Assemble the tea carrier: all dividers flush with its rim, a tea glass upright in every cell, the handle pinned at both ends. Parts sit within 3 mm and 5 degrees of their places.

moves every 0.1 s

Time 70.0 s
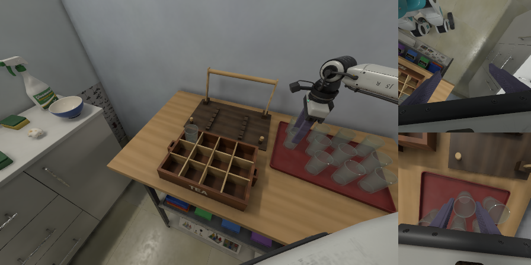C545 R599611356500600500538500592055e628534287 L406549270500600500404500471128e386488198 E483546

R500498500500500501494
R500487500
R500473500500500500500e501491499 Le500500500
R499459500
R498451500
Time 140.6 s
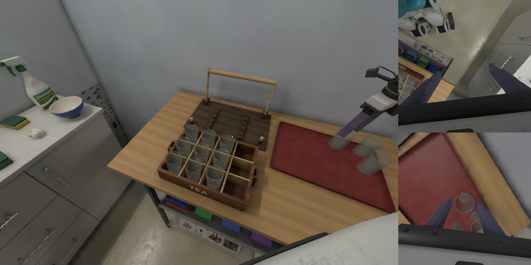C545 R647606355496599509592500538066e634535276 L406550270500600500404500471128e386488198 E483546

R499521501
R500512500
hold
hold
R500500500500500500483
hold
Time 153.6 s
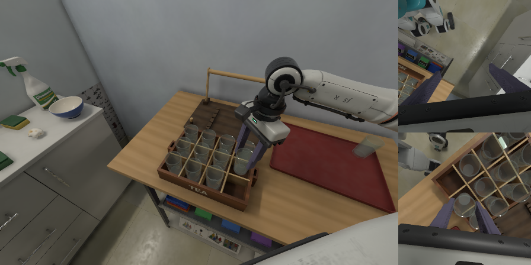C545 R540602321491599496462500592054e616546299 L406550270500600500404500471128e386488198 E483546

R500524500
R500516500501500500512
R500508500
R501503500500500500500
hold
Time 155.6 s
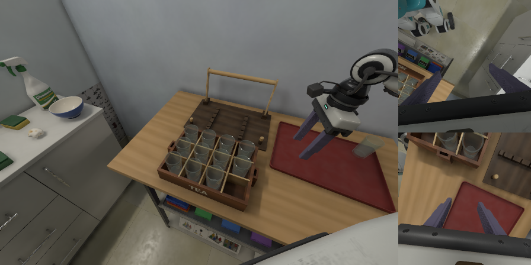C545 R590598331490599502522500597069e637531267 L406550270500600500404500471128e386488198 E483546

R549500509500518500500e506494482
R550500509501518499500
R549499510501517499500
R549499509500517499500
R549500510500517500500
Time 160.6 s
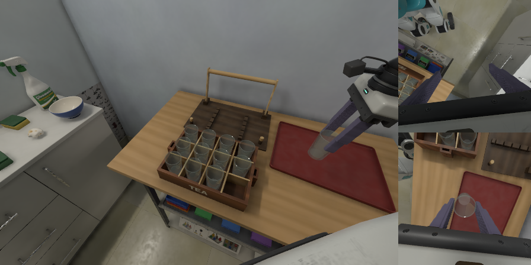C545 R593583323491600503531499595054e639528259 L406550270500600500404500471128e386488198 E483546

R447501483500482501500
R447501483499482501500
R447501484499482501500
R447501484500483500500
R448500484500483500500e479512544
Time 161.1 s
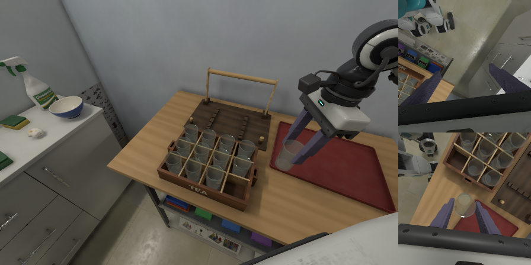C545 R564584314491600500498499600054e633534277 L406550270500600500404500471128e386488198 E483546

R448500484500482501500e474509544
R448501484499482501500
R453501485499484501500
R460500488500487500500
R470500491500490501500
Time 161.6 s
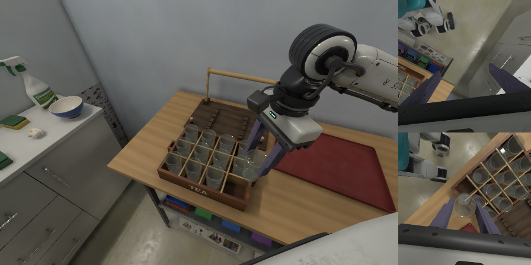C545 R538584306491600497468500595054e616539300 L406550270500600500404500471128e386488198 E483546

R480500493500493501500
R490500497
R497500499500499500500
hold
hold
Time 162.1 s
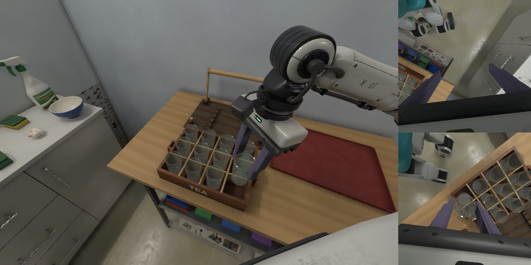C545 R533584304491600496461500592054e610540304 L406550270500600500404500471128e386488198 E483546

R500512501
R500525501
R501535501
R501539501
R500537500
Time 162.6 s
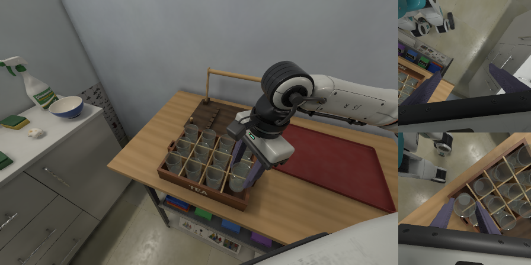C545 R533598305491600496462500592054e612546302 L406550270500600500404500471128e386488198 E483546

R500531500
R500523500
R500516500500500500512
R500509500
hold
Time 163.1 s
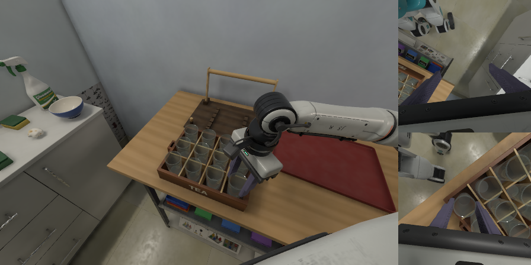C545 R533610305491600496461500592062e613551300 L406550270500600500404500471128e386488198 E483546

hold
hold
hold
R500486500
R501473503501501500480
R502467517503503500500e502483504
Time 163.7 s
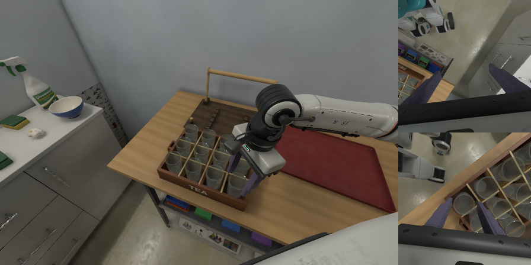C545 R533604305491600497462499592066e613549301 L406550270500600500404500471128e386488198 E483546

R505469532505506500500
R507475543507509501500
R507481550509510501500
R508483553509511501500
R508484553509511500500
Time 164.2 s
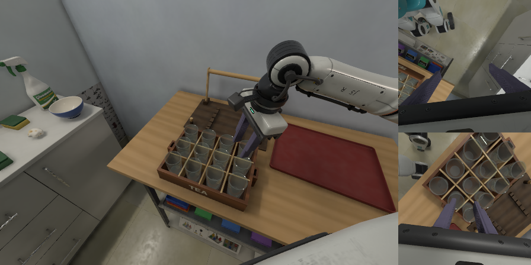C545 R536591329490599511477487596046e613542302 L406550270500600500404500471128e386488198 E483546

R509484553510511500500
R508483553510510501500
R508484552510510501500
R508484552510511501500
R508483553510511500500
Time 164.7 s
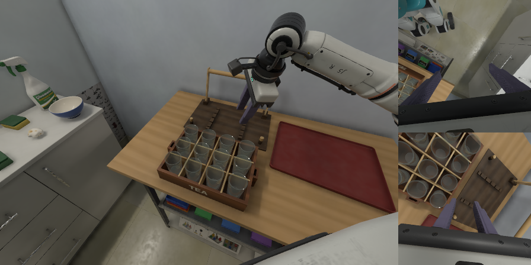C545 R541582357493595530497470595046e610540305 L406550270500600500404500471128e386488198 E483546

R509483553510510500500
R509483552510510501500
R509483552510511501500
R508483553510511501500
R508483553510510501500
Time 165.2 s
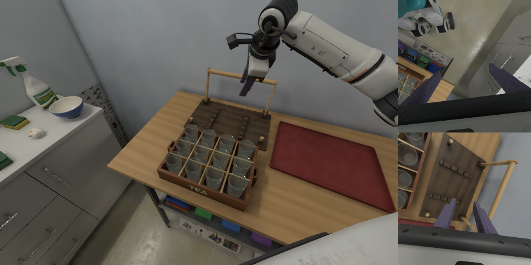C545 R546573386500589546516455588046e601538311 L406550270500600500404500471128e386488198 E483546

R509483551510510500500
R508485549510510500500
R506493543508508500500
R505503536506506500500
R504511526504503500500
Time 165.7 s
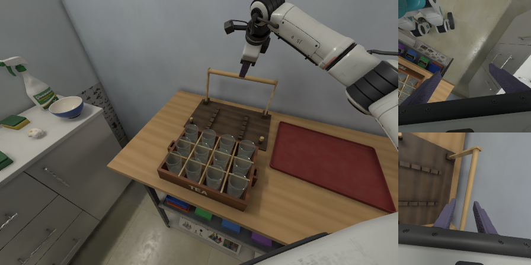C545 R551568411508582557530444577046e590535316 L406550270500600500404500471128e386488198 E483546

R502514516503501500500
R500510508
hold
hold
hold
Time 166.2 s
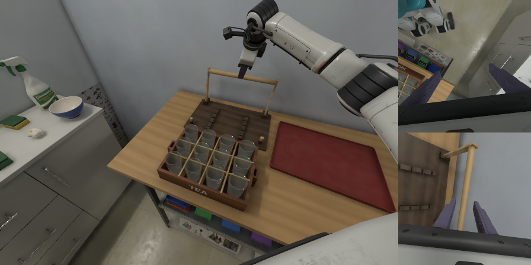C545 R551572415508580559531442575046e588537317 L406550270500600500404500471128e386488198 E483546

R501510506
R502519512
R502522515
R502520515
R502518513
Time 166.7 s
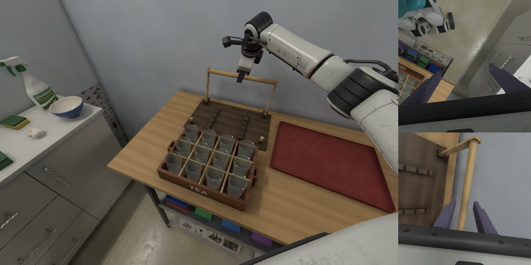C545 R552580421508580559531442575046e584539318 L406550270500600500404500471128e386488198 E483546

R501515511
R500509507
hold
hold
R501499500500500500466
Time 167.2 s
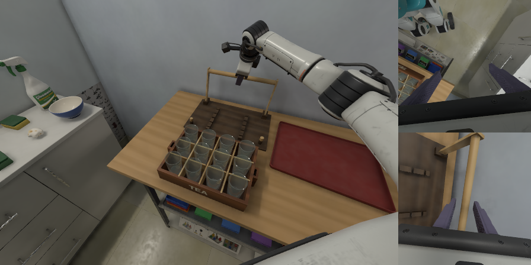C545 R552584424508580559531442575046e581540318 L406550270500600500404500471128e386488198 E483546

hold
hold
hold
hold
hold
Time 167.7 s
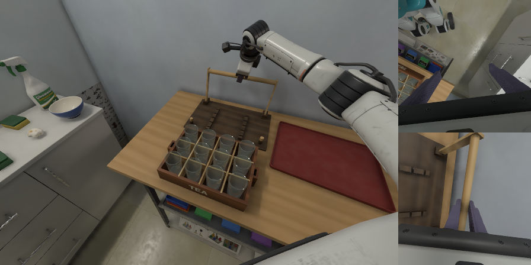C545 R553584424508580559531442575019e581540318 L406550270500600500404500471128e386488198 E483546

R500498500
R500489500
R500477501500500500492
R500467501
R499462497
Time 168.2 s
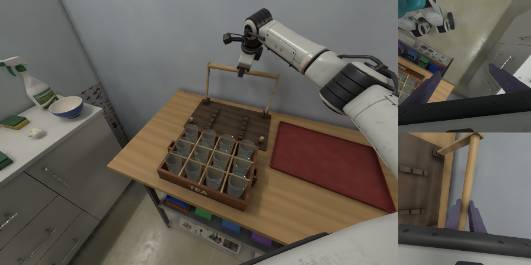C545 R553576425508580559531442575019e580536319 L406550270500600500404500471128e386488198 E483546

R493468482501500500500
R486478466
R482490456501500499500
R480497451501500499500
R479501449501500499500
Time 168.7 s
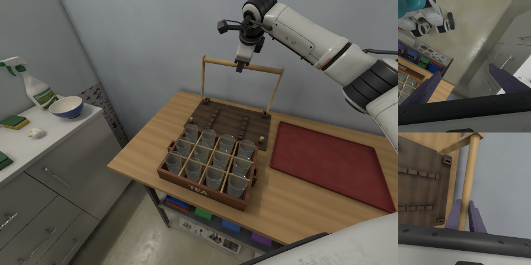C545 R545565407509578561530439573019e591535316 L406550270500600500404500471128e386488198 E483546

R479502449501500499500
R479503449501500499500
R479502449501500500500
R480502449501500500500
R479502449501501499500e496499502
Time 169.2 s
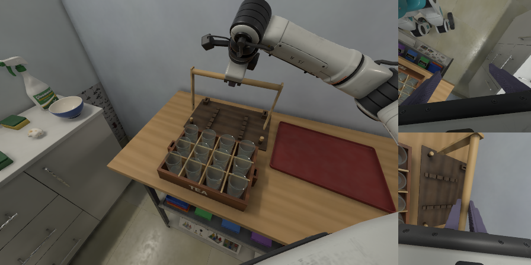C545 R534566379509576564529436571019e595537314 L406550270500600500404500471128e386488198 E483546

R478502449e493488504
R478502449e491479504 Le500501500
R479503448e489473504
R479503448e483470505
R479503450499500500500e478469505
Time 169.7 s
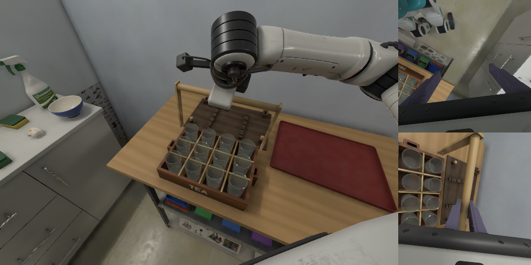C545 R522566351511575565529435570019e589526316 L406549270500600500404500471128e386488198 E483546

R481503454e475467503
R486503464e478471500
R490501475e483478499
R494501487e490488499
R498501496
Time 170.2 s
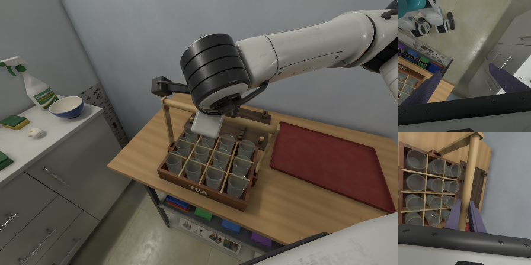C545 R516567335511576565529435571019e579513316 L406550270500600500404500471128e386488198 E483546

hold
hold
R500504501
R501508501e501498499
R501510501e501496499
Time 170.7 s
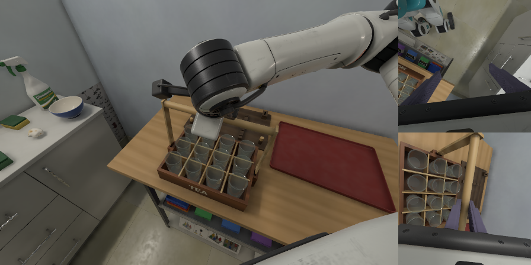C545 R516569335511576564529436571019e579513316 L406550270500600500404500471128e386488198 E483546

R500508500e500495499
R500508500e499495499
R500507500e500496499
R500504500e499497499
hold
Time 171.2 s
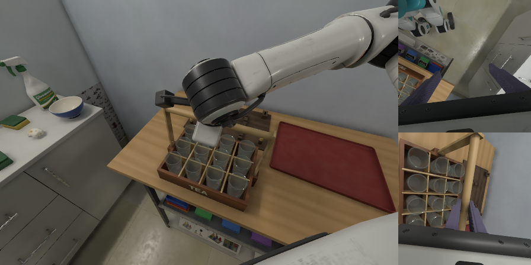C545 R516574335510576564529436571019e579511316 L406550270500600500404500471128e386488198 E483546

hold
R500509500e498498500
R500518500e496497500
R500520500e495501501
R500519500e496506502
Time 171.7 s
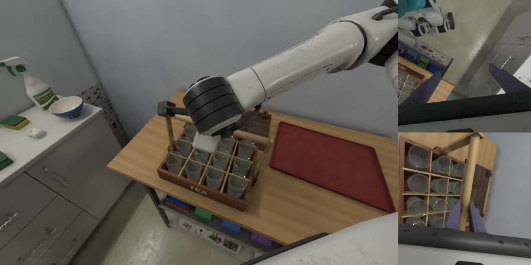C545 R516580335511576564529436571019e578511316 L406550270500600500404500471128e386488198 E483546

R500516499
R500511500
R500505500
hold
hold
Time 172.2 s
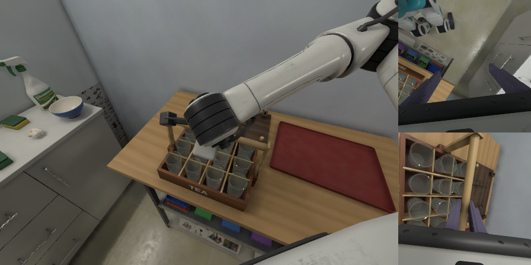C545 R516584335511576564529436571019e577513317 L406550270500600500404500471128e386488198 E483546

R500501500500500500525
hold
hold
hold
hold
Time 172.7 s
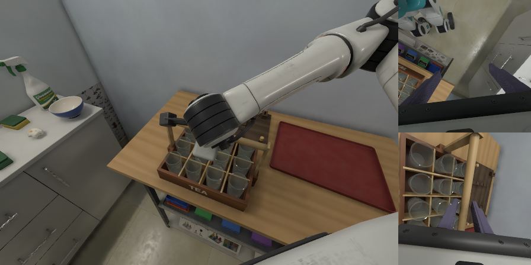C545 R516584335511576565529436571035e576513317 L406550270500600500404500471128e386488198 E483546

hold
R500500500
hold
R499495496
R498487489
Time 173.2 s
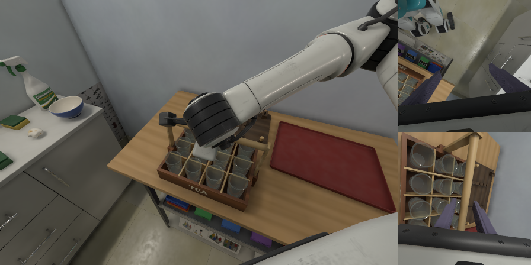C545 R516584334511576564529436571044e576513317 L406550270500600500404500471128e386488198 E483546

R497476483
R497465482e496467490
R498459486e499456483
R499459493e505459480
R499465498e507473485
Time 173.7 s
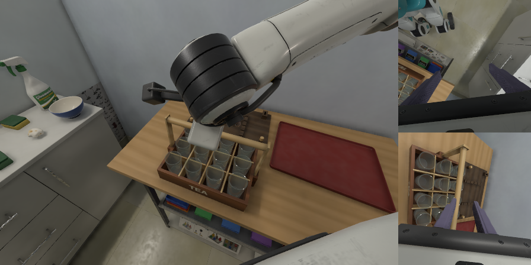C545 R515564327510576565529436571044e575496310 L406550270500600500404500471128e386488198 E483546

R500474500e507486491
R501484500e505493495
R500493500500500500500
hold
hold
hold
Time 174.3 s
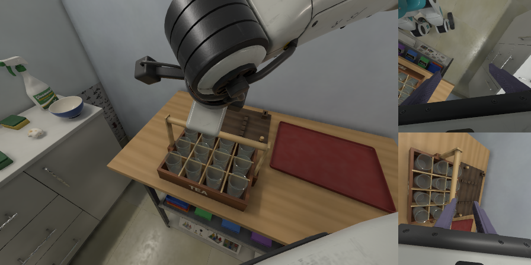C545 R515558327510576564529436571044e577492307 L406550270500600500404500471128e386488198 E483546

B500500496
B500500486
B500500471
R502501501 L501500501 B500500456
B500500444
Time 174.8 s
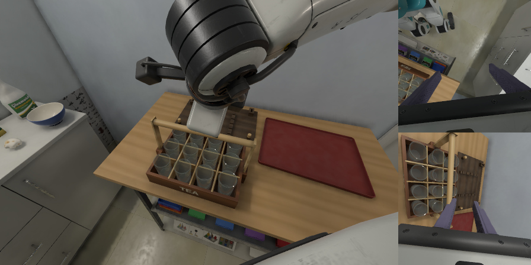C545 R515558327511576564529436571044e576492309 L406550270500600500404500471128e386488195 E483546

L501500501 B500500435
B500500431
B500500430
B500500433
B500500439
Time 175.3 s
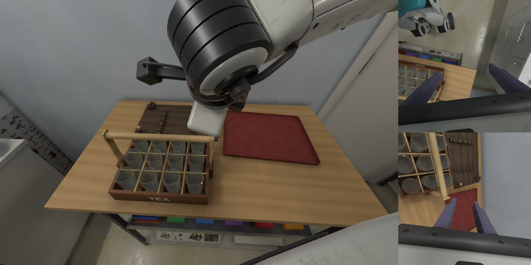C545 R515558327510576564529436571044e575492309 L406550270500600500404500471128e386488195 E483546

B500500449
B500500462
B500500476
L499500499
R499500499
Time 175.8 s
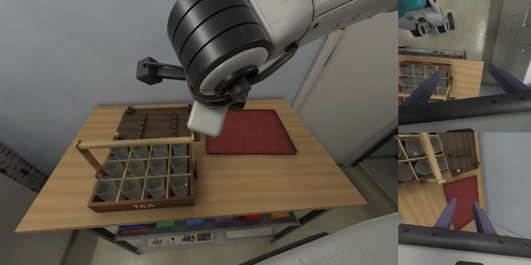C545 R515558327510576564529436571044e578492307 L406550270500600500404500471128e386488198 E483546

hold
hold
R500500501
hold
hold
hold
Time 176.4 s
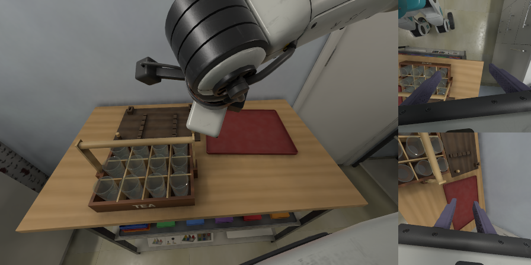C545 R515558327510576564529436571044e577492307 L406550270500600500404500471128e386488198 E483546

hold
L498500500500499500500
L496499499501498499500
L494499498502496499500
L491499498503495498500e498506490
L489499497503494497500e498508487
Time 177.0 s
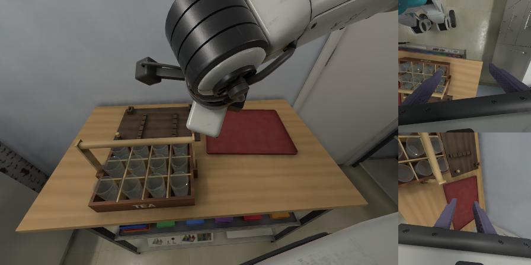C545 R515558327510576564529436571044e577492307 L403549269502600503406503466128e385490195 E483546

L488499497504493497500e496511486
L487500497504492497500e495514486
L486501496504492495500e494516485
L486502496505491494500e494520485
L487503498505491494500e493522486
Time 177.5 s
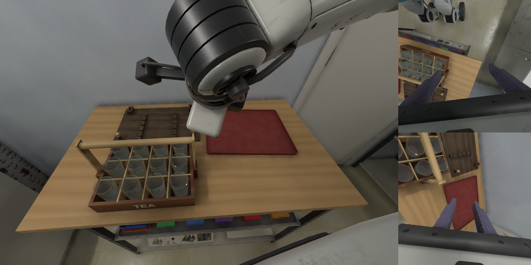C545 R515558327510576564529436571044e577492307 L396549267510599512413515453128e382499186 E483546

L488505499505491493500e493525488
L490507500505491492500e493527489
L492509502504492492500e492529493
L494510505504494491500e491531499
L498511509504495491500e491532502
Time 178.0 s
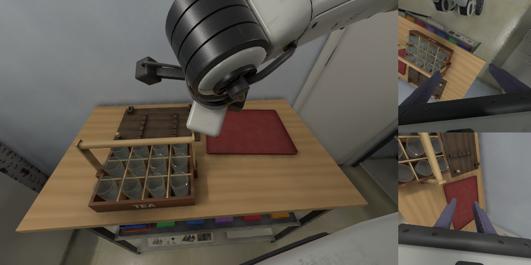C545 R515558327510576564529436571044e577492307 L391553268523594524425532442128e377515182 E483546

L502512512504496491500e492531505
L506512515503497491500e491531512
L509511519502499492500e491530518
L513509522502501493500e492526523
Re500500500 L517507524501502494500e493522527
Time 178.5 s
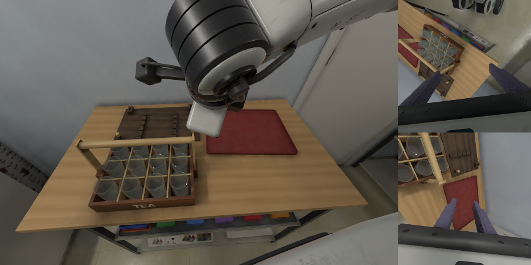C545 R515558327510576564529436571044e577492307 L395559278537588530434547442128e373531190 E483546

L520504525501503495500e494517531
L521503527500505497500e495512535
L521503526499505500500e496506536
L521501526499505503500e498500535
L520498525499505505500e500496537
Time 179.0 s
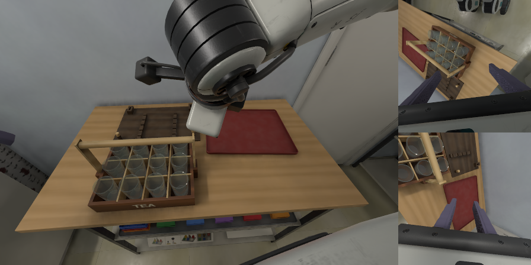C545 R515558327510576564529436571044e577492307 L406561292542587525430548447128e371536209 E483546

L518497523498504506500e502491536
L515498521498504509500e503487534
Re500499500 L512498520498503511500e505483531
L508496518498502513500e507480529
L505494516499502514500e508477525
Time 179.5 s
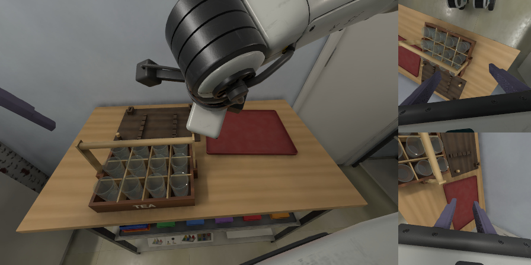C545 R515558327510576564529436571044e577492307 L414560303526595518419532450128e373529227 E483546

L502492515500501514500e509476522
L500491514500500513500e509477518
L498490512500499513500e510478517
L497489510500499513500e510478514
L496489509501499512500e509479509
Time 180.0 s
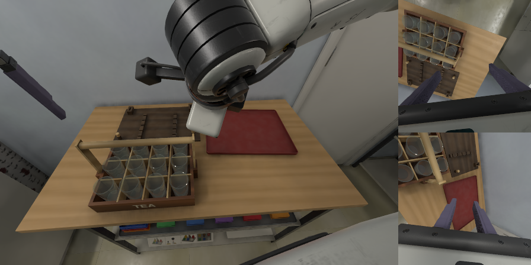C545 R515558327510576564529436571044e577492307 L414555310501598517414510450128e379516238 E483546

L496490507501499510500e508483507
L496491505501499509500e508485507
L496492504501499507500e506487504
L497493504501499505500e505490503
L498496502500499503500e503495502
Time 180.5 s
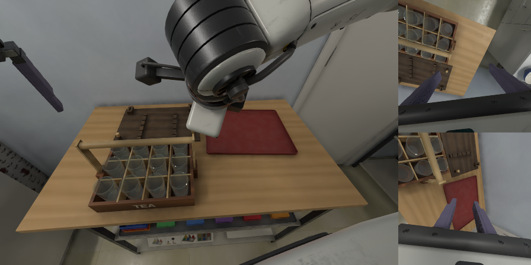C545 R515558327510576564529436571044e577492307 L411550313486597519414498448128e382508241 E483546

L499499501500500502500e502497501
hold
hold
hold
R498506506498496498492 L501509509501498501460
